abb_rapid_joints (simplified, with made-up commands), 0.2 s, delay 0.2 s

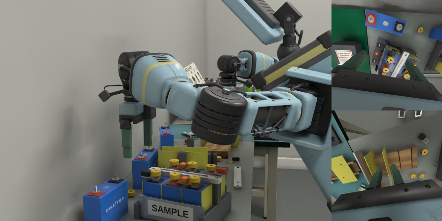R joints 132 75 -91 123 -83 95 -141, 414 -356 143, 0 1 -100, -16 99 1, 27. L joints 134 72 -84 108 99 -104 37, 457 403 204, 0 0 -100, 0 -100 0, 110. Torso joints 329. Base. Camera -34 1432 511, 37 -91 -18, -93 -37 -2
T_ROB_R: MoveAbsJ [132.0,75.4,-91.4,123.5,-83.2,94.8,-140.7], v10, fine, tool0;
T_ROB_R: g_MoveTo 27.3;
T_ROB_L: MoveAbsJ [133.8,72.3,-84.3,108.3,98.8,-104.4,37.4], v10, fine, tool0;
T_ROB_L: g_MoveTo 110.0;
Set_torso [329.4];
Set_base [0.0,0.0,0.0];

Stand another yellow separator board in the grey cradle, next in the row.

T_ROB_R: MoveAbsJ [130.4,75.1,-92.1,123.6,-85.3,93.5,-140.5], v50, fine, tool0;
Set_base [-0.1,-0.2,0.0];
